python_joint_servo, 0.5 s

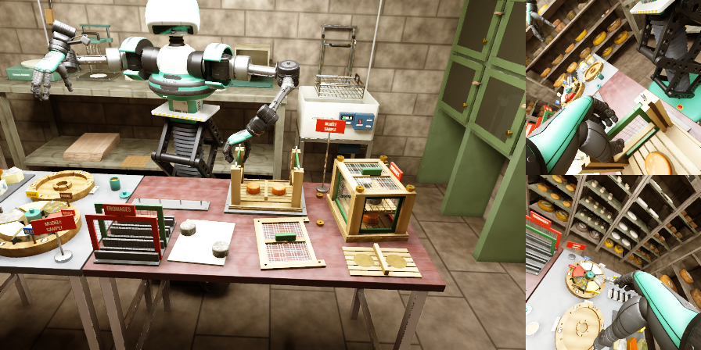R joints 90 52 -60 106 -113 93 -133, 520 -204 411, 0 0 -100, 100 -1 0, 96, tips 15 -12 123, 21 106 124, 4 106 125, -13 107 122, -28 104 102. L joints 87 96 -98 100 129 -73 -91, 339 405 174, 0 -4 -100, -9 99 -4, 32, tips 15 -24 124, 21 -71 126, 4 -70 125, -13 -70 122, -28 -72 109. Torso joints 326. Base. Camera 1508 832 766, -85 -24 -47, -28 96 3
right.servo_j([1.571, 0.916, -1.045, 1.848, -1.974, 1.628, -2.323])
right.gripper.move(0.096)
right.move_thumb(0.015, -0.012, 0.123)
right.move_index(0.021, 0.106, 0.124)
right.move_middle(0.004, 0.106, 0.125)
right.move_ring(-0.013, 0.107, 0.122)
right.move_little(-0.028, 0.104, 0.102)
left.servo_j([1.513, 1.672, -1.708, 1.747, 2.254, -1.274, -1.597])
left.gripper.move(0.032)
left.move_thumb(0.015, -0.024, 0.124)
left.move_index(0.021, -0.071, 0.126)
left.move_middle(0.004, -0.070, 0.125)
left.move_ring(-0.013, -0.070, 0.122)
left.move_little(-0.028, -0.072, 0.109)
torso.move(0.326)
base.move(0.000, 0.000, 0.000)

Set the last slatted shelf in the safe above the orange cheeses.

left.servo_j([1.525, 1.678, -1.682, 1.755, 2.251, -1.291, -1.556])
left.move_thumb(0.015, -0.023, 0.124)
left.move_ring(-0.013, -0.071, 0.122)
left.move_little(-0.028, -0.073, 0.109)
